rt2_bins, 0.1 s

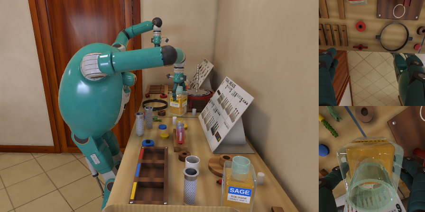R 444 68 139, 1 0 -100, 49 87 0, 82, tips 0 -51 146, 12 48 147, -12 47 147. L 299 417 329, 0 0 -100, 0 -100 0, 126, tips 0 75 145, 12 -74 147, -12 -74 147. Base. Camera 378 -1243 544, -4 94 -34, 100 4 0

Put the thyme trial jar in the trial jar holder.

0 126 120 144 128 128 122 120 128 128 128 128 128 128 128 128 128 128 128 128 128 128 128 0 128 128 128 128 128 128 128 128 128 128 128 128
